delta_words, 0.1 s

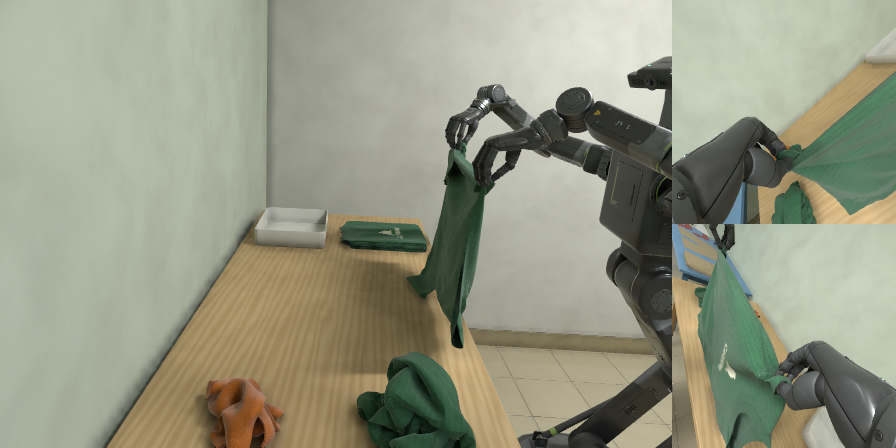R 414 216 1637, -20 97 -16, -76 -26 -60, 0, tips 18 46 121, 24 60 125, 4 61 126, -13 54 122, -28 56 109. L 343 215 1081, -25 97 5, 95 26 -20, 0, tips 16 -46 121, 16 -59 125, 4 -58 125, -12 -52 122, -28 -54 110. Base. Camera 678, 1 29 96, 100 -5 0

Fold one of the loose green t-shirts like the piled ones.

R away 1 tipaway 0t502527484i496479491m501488494r500500500l500500500 L left 1 tipaway 0t504473484i503522491m501511495r500500500l500500500 B467474529
